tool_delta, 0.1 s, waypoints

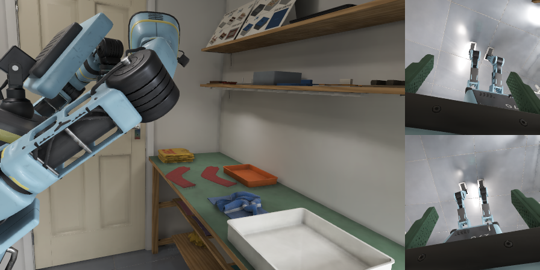R -133 65 753, 0 100 0, 49 0 -87, 110. L -323 92 994, 0 100 0, 49 0 -87, 110. Base. Camera 1341, 1 17 99, 100 -4 0

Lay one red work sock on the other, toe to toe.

R500499499500500500500 L500499500500500500500 B519525497
